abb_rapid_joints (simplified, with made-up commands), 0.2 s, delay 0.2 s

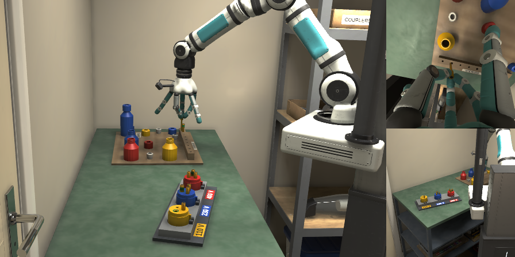R joints -7 31 95 -1 53 96, 626 67 180, 1 -1 -100, 2 -100 1, 4, tips 0 -10 145, 98 -32 141, 6 9 146, -5 7 146, -96 -31 142. Torso joints 728. Base. Camera -265 1391 581, 51 -81 -27, -84 -55 4
MoveAbsJ [-6.9,30.9,95.0,-0.6,53.4,96.4], v10, fine, tool0;
g_MoveTo 3.8;
Set_thumb [0.0,-9.6,144.6];
Set_index [97.9,-31.7,141.4];
Set_middle [6.4,9.0,145.7];
Set_ring [-4.9,7.5,145.8];
Set_little [-96.0,-31.2,142.4];
Set_torso [728.1];
Set_base [0.0,0.0,0.0];

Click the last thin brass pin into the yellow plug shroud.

MoveAbsJ [-18.2,25.4,103.9,-0.4,50.3,107.5], v400, fine, tool0;
g_MoveTo 29.1;
Set_thumb [0.0,22.8,115.1];
Set_index [99.3,-31.9,140.0];
Set_middle [-12.5,-18.1,118.8];
Set_ring [13.9,-18.7,118.8];
Set_little [-95.8,-31.2,142.5];
